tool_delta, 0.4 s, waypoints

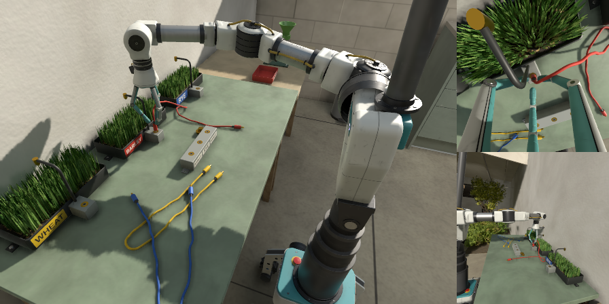R -269 573 859, 0 100 -1, 97 0 26, 24, tips 0 -18 200, 16 9 200, -16 9 200. Base. Camera 666, 1 65 76, 100 -2 0

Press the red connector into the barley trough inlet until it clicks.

R504501506500500500488t500505500i496497500m504498500 B500501500
